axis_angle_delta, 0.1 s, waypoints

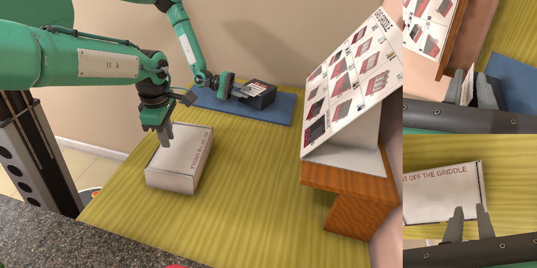R 541 -101 180, 10 10 -99, 3 -99 -10, 20. L 693 373 89, 96 -29 -3, -8 -17 -98, 22. Base. Camera 771 -601 617, -21 76 -61, 96 27 0

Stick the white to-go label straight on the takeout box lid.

right position: 0.1 0.1 -0.1; rotation: -0.92 -0.37 -0.07 0.7
left position: 0.0 0.0 0.0; rotation: 0.27 0.07 -0.96 0.3; gripper: 0.0
base: 0.0 0.0 0.0
